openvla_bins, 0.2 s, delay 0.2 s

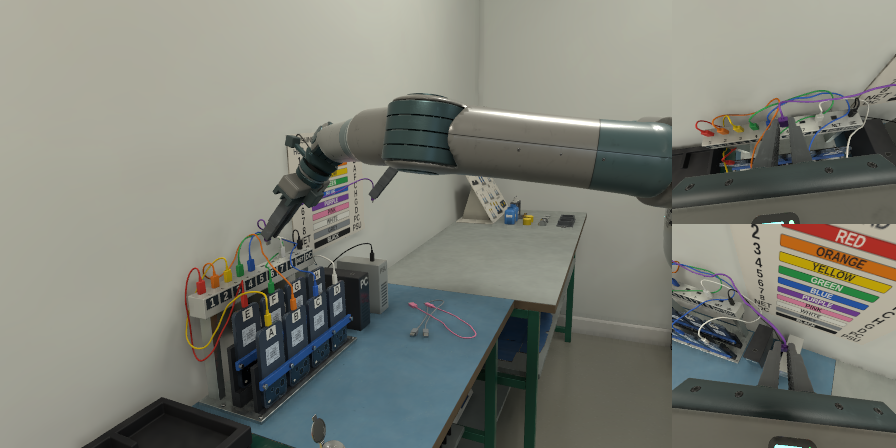R 109 -86 1359, -56 74 36, 31 -22 93, 12. L -146 18 1108, -54 69 49, 50 -21 84, 16. Base. Camera 566, -5 -98 -21

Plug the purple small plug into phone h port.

128 130 128 128 128 128 0 127 134 130 128 128 128 0 128 128 128
